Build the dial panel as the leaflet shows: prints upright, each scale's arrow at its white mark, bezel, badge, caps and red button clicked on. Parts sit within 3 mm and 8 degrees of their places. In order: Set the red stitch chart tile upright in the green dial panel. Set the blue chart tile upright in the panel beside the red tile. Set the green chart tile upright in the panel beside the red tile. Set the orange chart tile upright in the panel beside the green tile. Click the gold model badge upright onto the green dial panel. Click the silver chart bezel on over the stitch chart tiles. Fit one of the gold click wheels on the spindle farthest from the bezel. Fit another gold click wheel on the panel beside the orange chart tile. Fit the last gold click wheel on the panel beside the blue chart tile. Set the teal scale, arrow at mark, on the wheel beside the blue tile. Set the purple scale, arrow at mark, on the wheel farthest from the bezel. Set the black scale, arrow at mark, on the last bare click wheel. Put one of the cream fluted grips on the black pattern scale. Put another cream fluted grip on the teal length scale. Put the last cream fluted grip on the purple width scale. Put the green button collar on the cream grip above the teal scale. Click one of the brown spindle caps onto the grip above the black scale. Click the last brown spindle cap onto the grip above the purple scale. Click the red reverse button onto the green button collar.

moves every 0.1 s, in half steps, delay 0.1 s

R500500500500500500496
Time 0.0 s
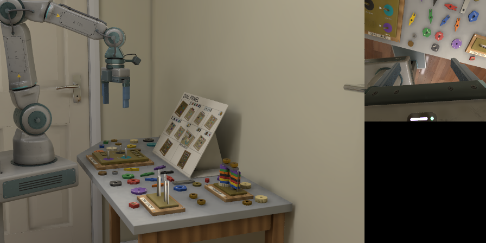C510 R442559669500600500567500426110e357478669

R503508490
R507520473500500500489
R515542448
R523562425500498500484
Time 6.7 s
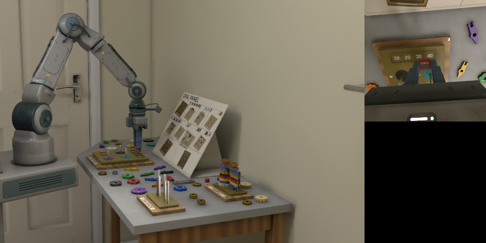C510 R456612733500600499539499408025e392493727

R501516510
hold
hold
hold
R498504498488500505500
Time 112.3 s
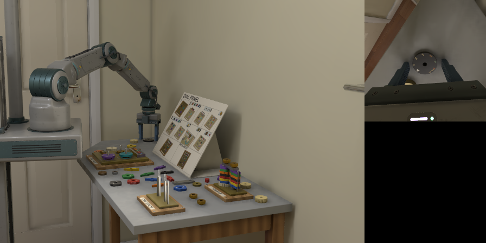C510 R462624829500600500593500463070e418520768

hold
R500500500500500500460
R500500500500500500460
R500500500500500500460
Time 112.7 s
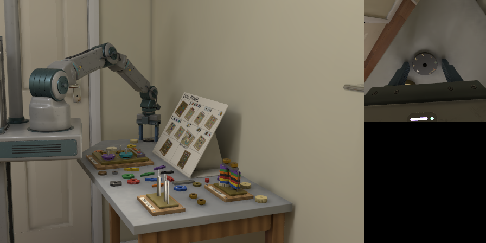C510 R462625829500600500593500463053e418520768

R500500500500500500490
R500500500500500500490
R500500498500500500490
hold
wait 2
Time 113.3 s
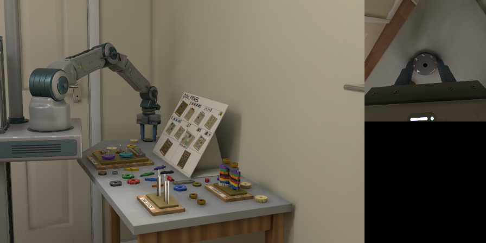C510 R462625829500600500593500463052e418520768

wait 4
R498500500
hold
hold
hold
R497480494
R494460482500504500500
R485452445500518500500
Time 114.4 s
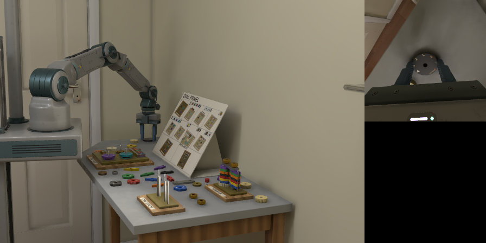C510 R461621828500600500593500462052e417516767

R472460404500534500500
R466468379500548500500
R465470371498558500500
R465476371498566500500e462416462
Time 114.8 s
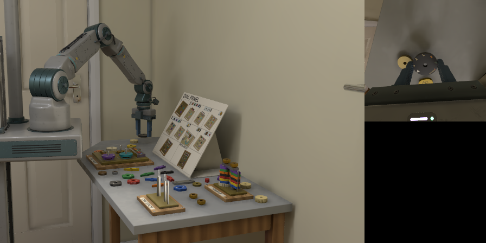C510 R455614806500600501577500437052e411495760

R463476371498570500500e460424462
R463476371498574500500e466430459
R463476371498576500500e472434457
R463478371500574500500e475440454
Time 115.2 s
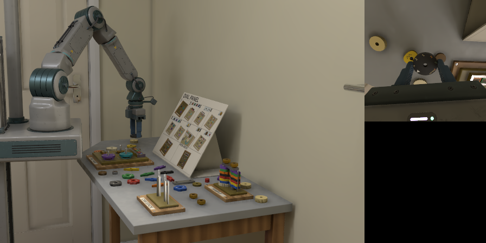C510 R448610781500600500537500407052e405480752

R463478371500572500500
R463478371498566500500
R465480375498560502500
R467490389498548502500
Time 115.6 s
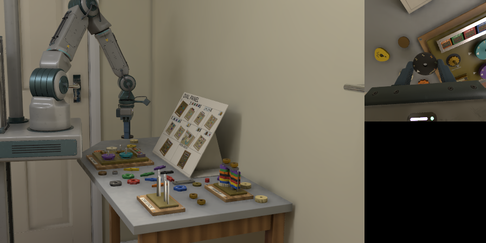C510 R441606755500600500492500400052e402469741

R473500408500536500500
R482512441498522500500
R493518469498512500500
R497516488
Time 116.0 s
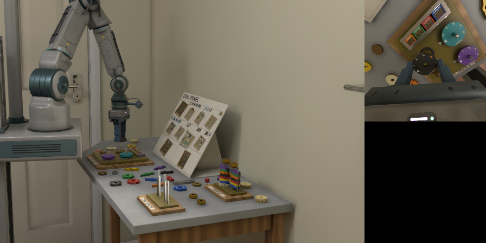C510 R437607742500600500473500404052e406466735

R500506498500502500500
hold
hold
hold
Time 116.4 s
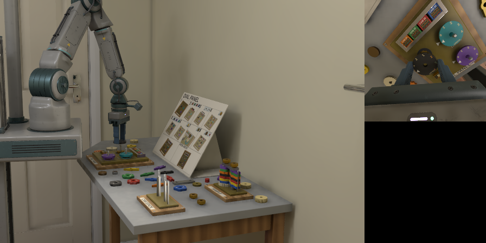C510 R437608742500600500472500404052e407467736

R500500500
hold
R502504500
R504508500502502500500
R504510500
R502508498
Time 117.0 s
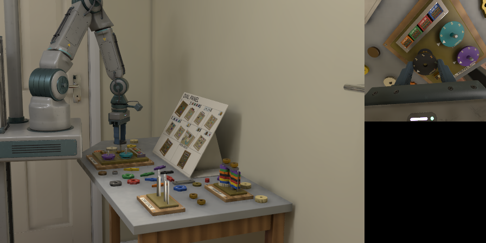C510 R437609742500600500472500404052e409467735

R500508498
R498510500
R500516500
R500520500
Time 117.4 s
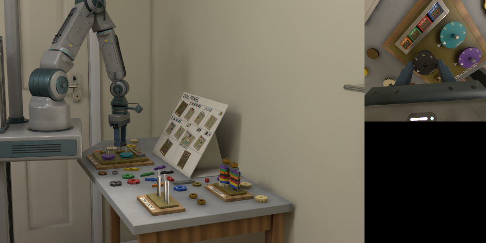C510 R437611741500600500471500404052e412469736

R500524500
R500524500
R500520500
R500512500
